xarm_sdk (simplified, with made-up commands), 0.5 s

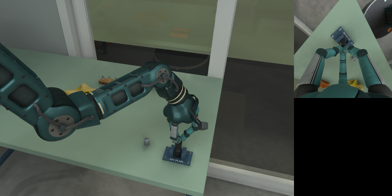R 456 -266 91, 0 0 -100, -44 90 0, 2, tips 0 -10 152, 7 4 152, -9 5 152. Base. Camera -105 -427 708, 71 33 -62, 41 -91 -3
arm.set_servo_cartesian([456.4, -266.3, 91.1, 179.8, -0.1, -153.9])
arm.set_gripper_position(13)
arm.move_thumb(0.0, -10.1, 151.9)
arm.move_index(6.8, 3.9, 152.4)
arm.move_middle(-9.0, 5.2, 152.3)
base.move(0.0, 0.0, 0.0)

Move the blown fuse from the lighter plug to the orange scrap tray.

arm.set_servo_cartesian([460.7, -259.5, 120.0, 180.1, 0.4, -152.8])
arm.set_gripper_position(1)
arm.move_thumb(0.0, -3.9, 148.7)
arm.move_index(-2.9, -1.1, 147.3)
arm.move_middle(-0.3, 0.4, 147.2)
